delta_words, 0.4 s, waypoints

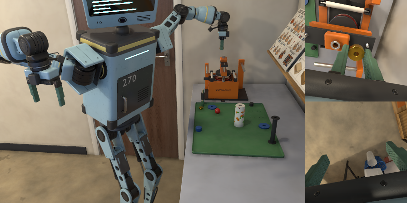R -402 393 896, 1 100 0, 91 -1 -41, 110. L 449 509 1888, 0 100 0, 23 0 97, 29. Base. Camera 1627, -3 43 90, 100 7 0

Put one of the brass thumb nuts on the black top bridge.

R right 0 tipaway 0 L right 19 down 42 away 31 ccw 3 close 12 B500500500
